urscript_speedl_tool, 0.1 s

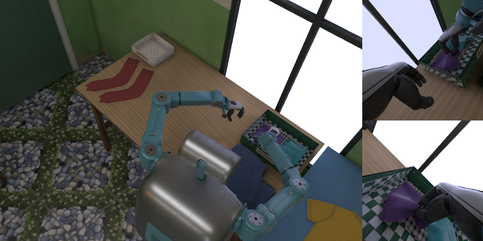R 527 1489 937, 11 98 14, 63 -18 75, 1, tips 17 40 123, 22 56 125, 4 55 125. L 336 1431 1036, 14 99 -9, -90 9 -43, 40, tips 15 -19 124, 21 -74 125, 4 -75 125. Base. Camera 1538, 2 82 58, 100 -3 0

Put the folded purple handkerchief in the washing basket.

speedl(in_tool([0.000, 0.037, -0.039, -0.16, -0.03, -0.01]), a=5) # right
rq_move(255) # right
set_thumb([0.000, 0.000, 0.000]) # right
set_index([-0.007, -0.013, 0.001]) # right
set_middle([0.000, 0.000, 0.000]) # right
speedl(in_tool([0.000, 0.000, 0.000, 0.00, 0.00, 0.00]), a=5) # left
rq_move(149) # left
set_thumb([0.000, 0.000, 0.000]) # left
set_index([0.000, 0.000, 0.000]) # left
set_middle([0.000, 0.000, 0.000]) # left
set_base([0.000, 0.000, 0.00])
